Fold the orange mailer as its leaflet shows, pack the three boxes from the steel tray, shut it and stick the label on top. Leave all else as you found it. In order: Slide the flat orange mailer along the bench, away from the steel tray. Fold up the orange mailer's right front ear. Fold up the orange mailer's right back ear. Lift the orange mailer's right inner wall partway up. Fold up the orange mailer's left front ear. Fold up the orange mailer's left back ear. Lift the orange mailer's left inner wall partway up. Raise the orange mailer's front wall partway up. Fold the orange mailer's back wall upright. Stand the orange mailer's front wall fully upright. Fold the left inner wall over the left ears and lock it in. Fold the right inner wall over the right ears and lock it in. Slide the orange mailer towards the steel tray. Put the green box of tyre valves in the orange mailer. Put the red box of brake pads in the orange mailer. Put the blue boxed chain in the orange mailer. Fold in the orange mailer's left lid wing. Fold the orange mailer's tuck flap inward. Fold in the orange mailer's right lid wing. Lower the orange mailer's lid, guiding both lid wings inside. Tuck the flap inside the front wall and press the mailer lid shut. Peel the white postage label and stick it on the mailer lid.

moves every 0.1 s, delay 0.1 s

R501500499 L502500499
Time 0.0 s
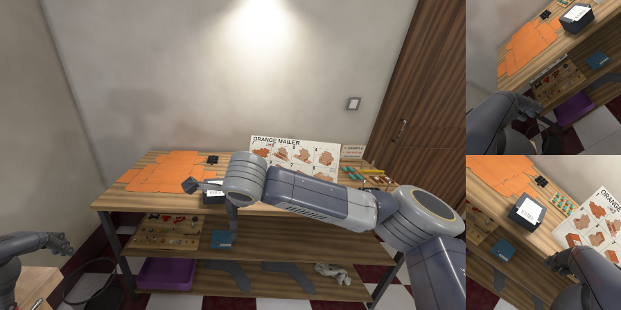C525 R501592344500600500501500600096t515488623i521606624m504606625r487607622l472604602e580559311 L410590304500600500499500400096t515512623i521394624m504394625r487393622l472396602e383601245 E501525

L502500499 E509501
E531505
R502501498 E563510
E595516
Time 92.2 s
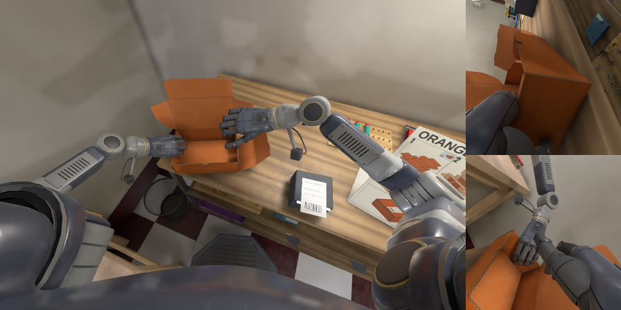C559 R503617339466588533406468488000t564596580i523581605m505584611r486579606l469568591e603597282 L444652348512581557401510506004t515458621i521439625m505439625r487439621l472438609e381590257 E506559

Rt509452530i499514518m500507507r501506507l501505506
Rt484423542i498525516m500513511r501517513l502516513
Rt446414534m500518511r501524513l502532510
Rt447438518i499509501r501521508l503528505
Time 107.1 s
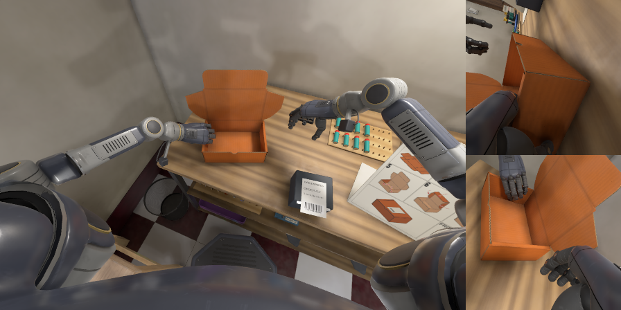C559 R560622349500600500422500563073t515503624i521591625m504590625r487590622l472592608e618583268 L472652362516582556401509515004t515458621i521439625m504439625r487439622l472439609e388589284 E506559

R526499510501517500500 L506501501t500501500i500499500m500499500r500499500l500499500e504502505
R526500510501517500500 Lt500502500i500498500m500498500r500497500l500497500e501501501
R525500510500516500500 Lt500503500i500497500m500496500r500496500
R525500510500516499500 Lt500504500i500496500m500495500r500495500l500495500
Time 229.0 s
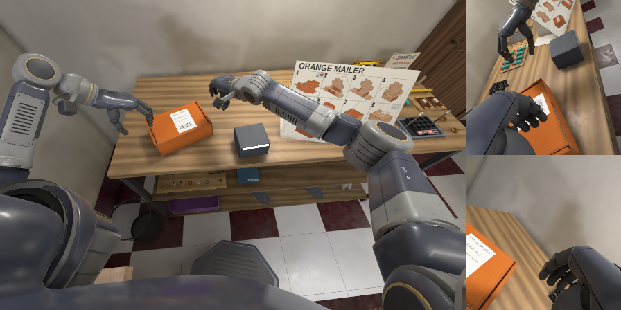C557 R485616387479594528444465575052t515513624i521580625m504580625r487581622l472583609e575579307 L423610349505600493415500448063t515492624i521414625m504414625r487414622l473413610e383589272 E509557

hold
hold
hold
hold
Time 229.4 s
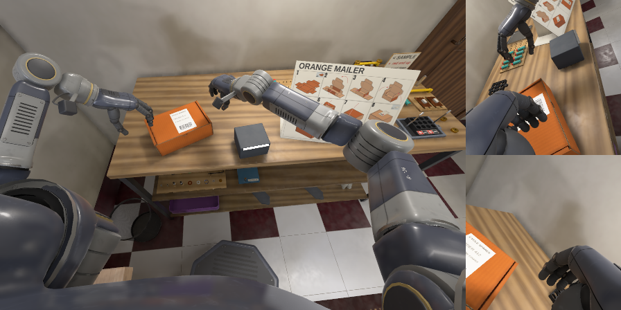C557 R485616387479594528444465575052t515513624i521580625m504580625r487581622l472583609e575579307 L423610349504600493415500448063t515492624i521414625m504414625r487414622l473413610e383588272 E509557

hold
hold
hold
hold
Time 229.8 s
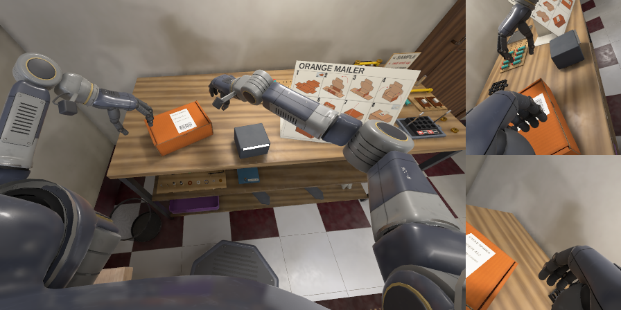C557 R485616387479594528444465575052t515513624i521580625m504580625r487581622l472583609e575579307 L423611349504600493415500448063t515492624i521414625m504414625r487414622l473413610e383588272 E509557

hold
hold
hold
hold
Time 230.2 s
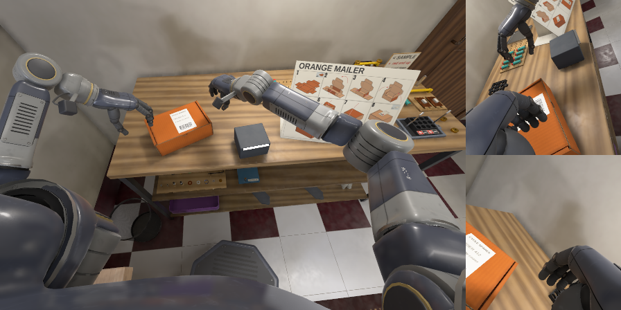C557 R485616387479594528444465575052t515513624i521580625m504580625r487581622l472583609e575579307 L423611349504600493415500448063t515492624i521414625m504414625r487414622l473413610e383588272 E509557

done
